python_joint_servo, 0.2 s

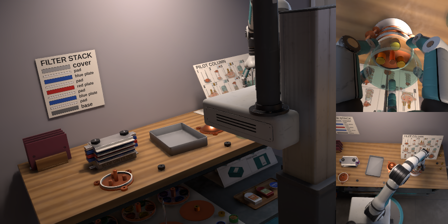R joints 39 40 90 0 51 -87, 522 -374 156, 0 0 -100, 67 75 0, 94, tips 0 -53 146, 52 -16 146, 33 46 146, -33 45 146, -51 -16 146. Torso joints 741. Base. Camera -559 731 515, 84 -47 -28, -51 -85 -12
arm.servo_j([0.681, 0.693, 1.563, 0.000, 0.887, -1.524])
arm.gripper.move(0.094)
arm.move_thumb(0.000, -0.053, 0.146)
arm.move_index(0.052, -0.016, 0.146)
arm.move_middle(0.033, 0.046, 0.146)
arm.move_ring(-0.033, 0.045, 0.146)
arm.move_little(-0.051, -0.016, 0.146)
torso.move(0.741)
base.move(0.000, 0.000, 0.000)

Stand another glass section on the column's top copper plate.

arm.servo_j([0.682, 0.704, 1.562, 0.000, 0.877, -1.525])
arm.gripper.move(0.078)
arm.move_thumb(0.000, -0.040, 0.144)
arm.move_index(0.030, -0.009, 0.141)
arm.move_middle(0.017, 0.028, 0.142)
arm.move_ring(-0.017, 0.029, 0.142)
arm.move_little(-0.031, -0.009, 0.142)
